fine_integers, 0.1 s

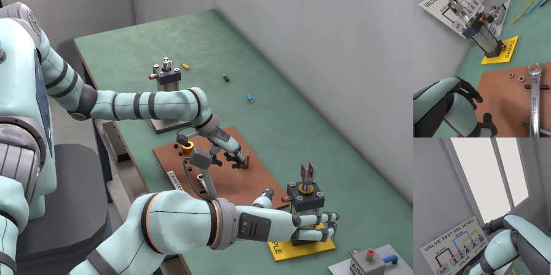R 411 -419 491, 72 57 -39, 63 -77 4, 81, tips 13 -10 103, 18 89 104, 3 90 105. L 465 140 75, 0 1 -100, -87 49 0, 13, tips 15 -21 91, 14 -58 92, 6 -36 63. Base. Camera 161 -938 1066, 18 76 -62, 97 -25 -3
41080,-41922,49051,-22196,-8235,-14959,8060,1260,-1034,10330,1784,8897,10428,338,8962,10529,46521,14030,7502,-15763,27090,130,1325,1459,-2112,9060,1438,-5783,9183,565,-3610,6268,0,0,0

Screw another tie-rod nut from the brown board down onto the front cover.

41085,-41926,49047,-22197,-8255,-14966,8060,1258,-1032,10331,1784,8896,10429,337,8961,10529,47030,10508,6254,-13634,28336,44,1327,1451,-2056,9117,1509,-5731,9184,566,-3612,6280,1,1,0
